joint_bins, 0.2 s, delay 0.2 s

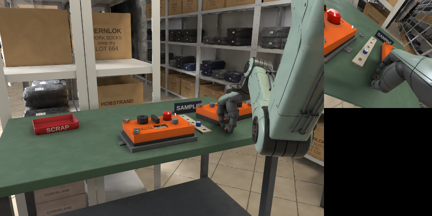R joints 31 27 82 17 -77 -28, 680 -266 21, 0 0 -100, 100 -3 0, 17, tips 19 31 149, 20 82 150, 8 52 84, -14 49 79. Torso joints 661. Base. Camera -110 280 367, 90 -32 -28, -34 -94 0

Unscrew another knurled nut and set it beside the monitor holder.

128 129 131 128 125 129 36 128 128 128 128 128 128 128 128 129 128 128 128 128 128 128 128
